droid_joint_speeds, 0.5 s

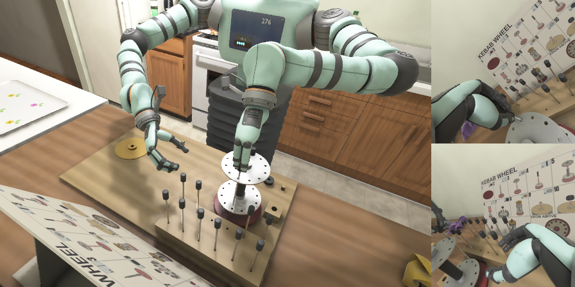R joints 65 37 -70 74 -77 24 -142, 571 28 150, -22 88 -43, 97 15 -18, 40, tips 13 13 105, 18 66 105, 3 66 105. L joints 74 52 -62 98 79 -101 107, 572 184 217, 4 2 -100, -96 -26 -4, 7, tips 13 -31 105, 17 -49 105, 3 -51 106. Torso joints 342. Base. Camera 914 287 541, -71 -34 -62, -48 87 7

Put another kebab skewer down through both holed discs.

[0.00, 0.00, 0.00, 0.00, 0.00, 0.00, 0.00, 0.50, 0.000, 0.000, 0.000, 0.000, 0.000, 0.000, 0.000, 0.000, 0.000, -0.03, -0.02, -0.02, -0.01, -0.06, 0.02, 0.00, 1.00, 0.000, 0.000, 0.000, 0.000, 0.000, 0.000, 0.000, 0.000, 0.000, 0.000, 0.000, 0.000, 0.000]
